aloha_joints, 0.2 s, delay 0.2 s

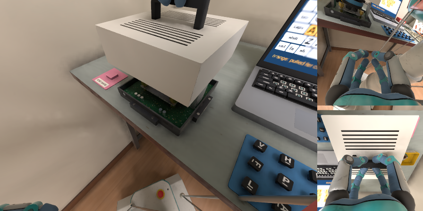R joints 86 51 -68 123 97 -91 106, 347 -135 1037, 0 0 -100, 96 -27 0, 18, tips 0 -16 121, 16 0 121, 0 16 121, -16 0 121. L joints -16 56 -45 135 -84 23 -101, 170 99 872, 19 -95 -26, -33 -31 89, 13, tips 0 14 123, 13 0 124, 0 -13 124, -13 0 123. Torso joints 473. Base. Head -21 50. Camera 148 -28 1062, 60 -23 -77, -36 -93 0
[-0.276, 0.973, -0.782, 2.350, -1.474, 0.398, -1.760, 0.11, 0.000, 0.014, 0.123, 0.013, 0.000, 0.124, 0.000, -0.013, 0.124, -0.013, 0.000, 0.123, 1.497, 0.885, -1.179, 2.154, 1.697, -1.596, 1.854, 0.14, 0.000, -0.016, 0.121, 0.016, 0.000, 0.121, 0.000, 0.016, 0.121, -0.016, 0.000, 0.121, 0.473, 0.000, 0.000, 0.000, -0.372, 0.873]

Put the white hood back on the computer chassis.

[-0.276, 0.973, -0.782, 2.350, -1.475, 0.398, -1.759, 0.10, 0.000, 0.014, 0.123, 0.014, 0.000, 0.124, 0.000, -0.013, 0.124, -0.013, 0.000, 0.123, 1.456, 0.875, -1.210, 2.161, 1.637, -1.570, 1.856, 0.03, 0.000, 0.010, 0.102, -0.020, -0.001, 0.091, 0.000, -0.020, 0.091, 0.020, -0.001, 0.091, 0.473, 0.000, 0.000, 0.000, -0.372, 0.873]
